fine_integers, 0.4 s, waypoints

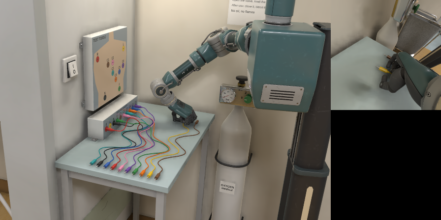R 318 -503 -4, -2 -34 -94, -100 4 0, 13, tips 17 27 106, 17 67 108, 6 43 74, -10 40 66, -22 39 60. Base. Camera 222 1074 656, 11 -93 -36, -99 -13 4
31822,-50259,-353,19848,-20734,3438,1347,1738,2691,10649,1745,6740,10777,613,4335,7425,-993,3990,6583,-2160,3879,5950,0,0,0

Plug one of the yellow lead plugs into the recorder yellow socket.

31832,-50264,-380,19847,-20729,3430,592,1746,3169,10653,1795,6085,10786,613,4338,7439,-995,3992,6587,-2144,3886,5927,-8,7,-6
